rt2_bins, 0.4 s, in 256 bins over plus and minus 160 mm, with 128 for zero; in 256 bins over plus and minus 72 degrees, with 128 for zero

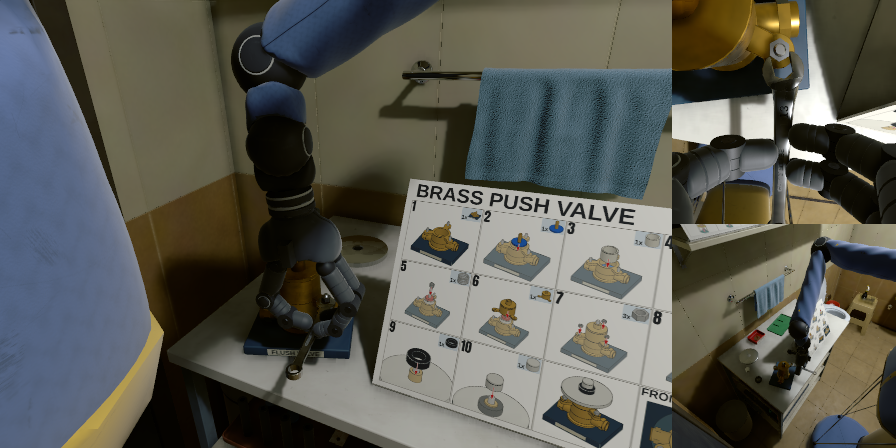R 516 -53 886, -1 -12 -99, 11 -99 12, 6, tips 0 -16 159, 15 12 160, -15 12 160. Camera 69 -281 1276, 84 36 -42, 37 -93 -4

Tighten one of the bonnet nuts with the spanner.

0 127 130 128 127 128 124 255 128 128 128 128 128 128 128 128 128
